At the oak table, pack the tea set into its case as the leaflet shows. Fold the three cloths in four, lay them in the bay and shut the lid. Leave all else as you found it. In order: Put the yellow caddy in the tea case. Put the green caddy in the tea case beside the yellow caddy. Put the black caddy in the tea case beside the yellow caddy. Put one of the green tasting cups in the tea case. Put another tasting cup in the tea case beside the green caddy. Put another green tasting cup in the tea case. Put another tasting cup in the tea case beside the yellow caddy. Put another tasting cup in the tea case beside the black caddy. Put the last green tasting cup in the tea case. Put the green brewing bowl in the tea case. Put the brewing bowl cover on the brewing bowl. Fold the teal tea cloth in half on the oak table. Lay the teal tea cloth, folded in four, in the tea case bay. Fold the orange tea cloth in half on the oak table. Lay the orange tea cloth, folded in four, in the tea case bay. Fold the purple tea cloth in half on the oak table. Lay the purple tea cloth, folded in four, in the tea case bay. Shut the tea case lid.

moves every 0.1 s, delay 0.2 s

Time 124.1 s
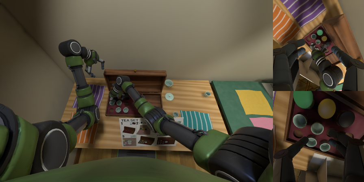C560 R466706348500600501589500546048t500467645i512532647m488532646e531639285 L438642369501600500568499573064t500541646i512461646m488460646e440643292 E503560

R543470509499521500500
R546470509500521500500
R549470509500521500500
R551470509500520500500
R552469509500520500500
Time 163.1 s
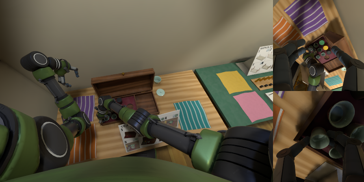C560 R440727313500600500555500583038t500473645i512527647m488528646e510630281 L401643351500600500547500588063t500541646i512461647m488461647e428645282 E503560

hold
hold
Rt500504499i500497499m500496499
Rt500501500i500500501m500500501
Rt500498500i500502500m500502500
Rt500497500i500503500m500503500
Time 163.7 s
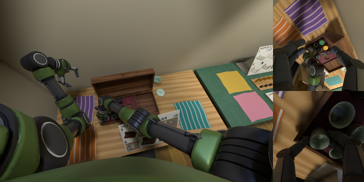C560 R440727313500600500555500583038t500473645i512527647m488528646e509629281 L401643351500600500547500588063t500541646i512461647m488461647e428645282 E503560

Rt500497500
Ri500502500m500502500
hold
Ri500501500
Rt500499500i500502500m500499500
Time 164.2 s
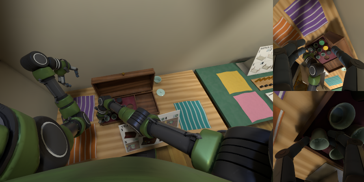C560 R440728313500600500555500583044t500470645i512530647m488532646e510629281 L401643351500600500547500588063t500541646i512461647m488461647e428645282 E503560

Ri500501500
Rt500498500
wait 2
R502498498
R502495498
R502487499
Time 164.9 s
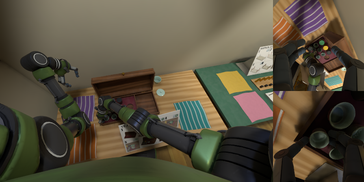C560 R440728313500600500555500583047t500468645i512532647m488531647e510629281 L401643351500600500547500588063t500541646i512461647m488461647e428645282 E503560

R502476500
R502461501
R502450502
R505444507500503500500
R510446513500506499500
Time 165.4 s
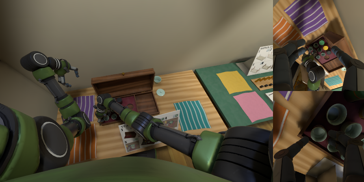C560 R440718313500600500555500583047t500468645i512532647m488531647e515634277 L401643351500600500547500588063t500541646i512461647m488461647e428645282 E503560

R521458521500512499500
R529469527500517500500
R536479530500520500500
R537481531500521500500
R537482531500520500500
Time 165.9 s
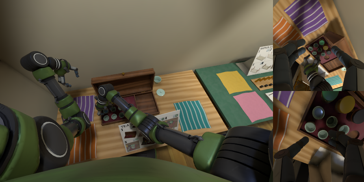C560 R446700320500600500565500576047t500468645i512532647m488531647e523640276 L401643351500600500547500588063t500541646i512461647m488461647e428645282 E503560

R538482530500520500500
R541479528500520500500
R544477525500521499500
R547474523500521499500
R549473522500520499500
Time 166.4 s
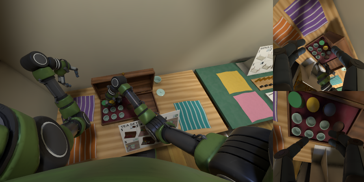C560 R464691335499600500587501549047t500468645i512532647m488531647e533643276 L401643351500600500547500588063t500541646i512461647m488461647e428645282 E503560

R550472521500519500500
R550472521500519500500
R550472520500520500500
R550472521501520499500
R550473521501520499500
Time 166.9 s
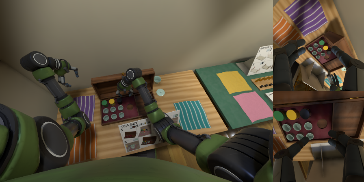C560 R485679345499600500598501521047t500468645i512532647m488531647e542646275 L401643351500600500547500588063t500541646i512461647m488461647e428645282 E503560

R549473521500519499500
R550472520500519500500
R550472519500519500500t500496501i500503500m500503500
R552475516500519500500
R554478512500518499500t500496500i500504499m500504500
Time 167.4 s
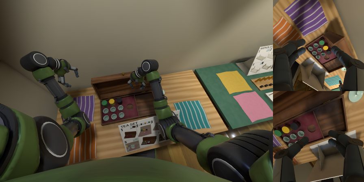C560 R507667355499600500600501490047t500468645i512532647m488531647e548647278 L400643351500600500547500588063t500541646i512461647m488461647e427645282 E503560

R557481508500518499500t500494500i500507500m500507500
R558482505500517499500t500497500i500504500m500504500
R559484503500516500500t500492500i500509500m500509500
R559484503500516500500t500497500i500504500m500504500
R559485502500516500500t500490500i500510500m500511500
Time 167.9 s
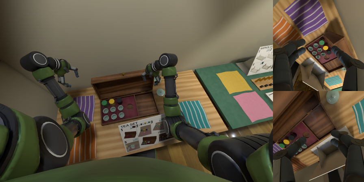C560 R531658360500600500593500463060t500461646i512538647m488538647e555646280 L400643351500600500547500588063t500541646i512461647m488461647e427645282 E503560

R559484502500516499500t500496500i500503500m500504500
R559484502500516499500t500489500i500511500m500511500
R557484503500516499500t500496500i500504500m500503500
R551487502500514500500t500490500i500511500m500510500
R542489501500512500500t500496500i500504500m500504500
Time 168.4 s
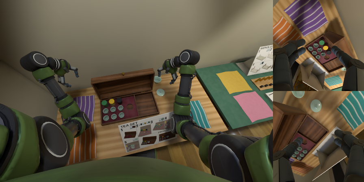C560 R557651362500600500581500442081t500450646i512548647m488549647e564646281 L400643351500600500547500588063t500541646i512461647m488461647e427645282 E503560

R530492501500508499500t500493500i500507500m500508500
R520494500500506499500
R511496500
R505498499
hold
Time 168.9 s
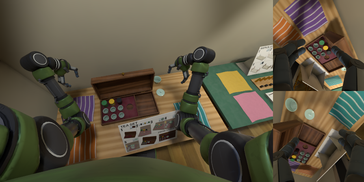C560 R572647363500600500572500430098t500442646i512557647m488557647e570644284 L400643351500600500547500588063t500541646i512461647m488461647e427645282 E503560

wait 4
R500500499
hold
hold
B500498502
R500499498 B501490509
B503478518
B505467528
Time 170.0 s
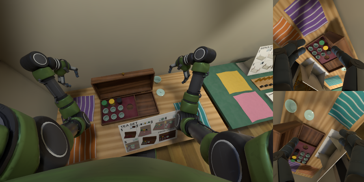C560 R573647363500600500571500430099t500441646i512557647m488558647e570644284 L400643351500600500547500588063t500541646i512461647m488461647e427645281 E503560

B507457536
B509448543
B510441548
B511438553
B511436556
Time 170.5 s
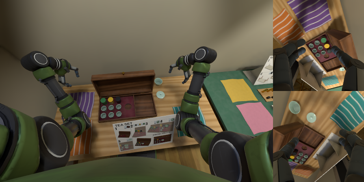C560 R574647363500600500571500430099t500441646i512557647m488558647e572644285 L401643351500600500547500588063t500541646i512461647m488461647e429645282 E503560

B512435556
B511436554
B511439552
B510445547
B508452541
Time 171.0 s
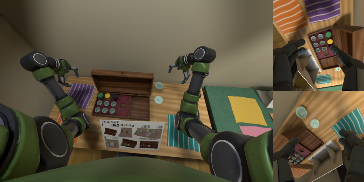C560 R572647363500600500571500430099t500441646i512557647m488558647e570644285 L400643351500600500547500588063t500541646i512461647m488461647e427645282 E503560

B506461533
B504471525
B503482515
hold
hold
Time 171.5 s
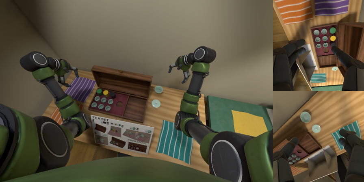C560 R572647363500600500571500430099t500441646i512557647m488558647e568644284 L400643351499600500547501588063t500541646i512461647m488461647e425645281 E503560

R497500499 B500500500
R498509502500503500500
R501520505500508500500
R501536510500513500500
R499547513500517500500
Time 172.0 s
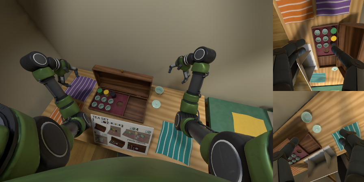C560 R573647363500600500571500429099t500441646i512557647m488558647e571644284 L401643351500600500547500588063t500541646i512461647m488461647e428645282 E503560

R496553515501519500500
R493555516501519500500
R488554517501516500500
R483552518501512500500t500499500i500501500
R478550519501508499500
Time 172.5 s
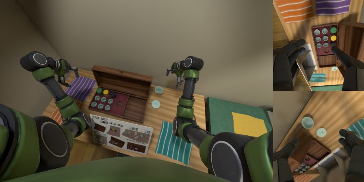C560 R571667369500600499551499414099t500441646i512557647m488558647e566648277 L400643351499600500547500588063t500541646i512461647m488461647e427645282 E503560

R475549519501505500500
R476549518501503500500
R479550516501502500500m500501500
R486553512501502500500
R493556508
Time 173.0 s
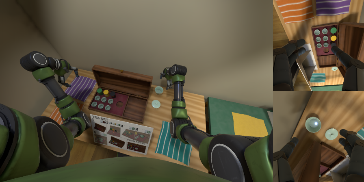C560 R562690378500600499540499408100t500441646i512558647m488558647e563648277 L400643351500600500547500588063t500541646i512461647m488461647e427645282 E503560

R498557504
R500556502
R501550500
R501541499
R501529499
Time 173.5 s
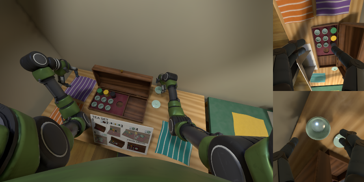C560 R558715382500600499538499408101t500441646i512558647m488559647e562647280 L400643351500600500547500588063t500541646i512461647m488461647e427645281 E503560

R501520498
hold
R501504499
hold
hold
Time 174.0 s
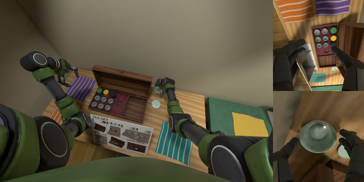C560 R558728382500600500538500408101t500441646i512558647m488559647e562645283 L400643351500600500547500588063t500541646i512461647m488461647e427645281 E503560

hold
R502499499
R503499499t500504500i500498500m500497500
Rt500506500i500494500m500493500
Rt500511500i500490500m500489500
Rt500511500i500489500m500489500
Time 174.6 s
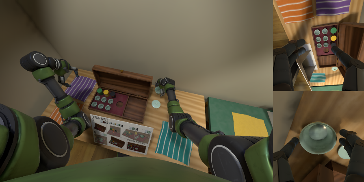C560 R559729382500600500538500408098t500442646i512557647m488558647e562645283 L400643351500600500547500588063t500541646i512461647m488461647e427645281 E503560

Rt500511500i500489500m500489500
Rt500511500i500489500m500489500
Rt500500499i500501500m500501500
Rt500502500i500499500m500499500
Rt500507500i500496500m500497500
Rt500508500m500495500
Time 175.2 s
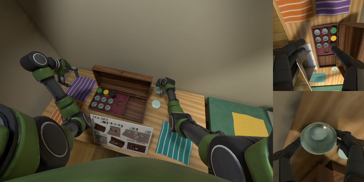C560 R559729382500600500538500408074t500454646i512546647m488545647e562645283 L400643351500600500547500588063t500541646i512461647m488461647e427645281 E503560

Rt500510499i500491499m500491499
Rt500510499
Ri500490499m500491499
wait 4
R501498499
hold
hold
hold
R500488499
R500476498
R501459495
R503449488
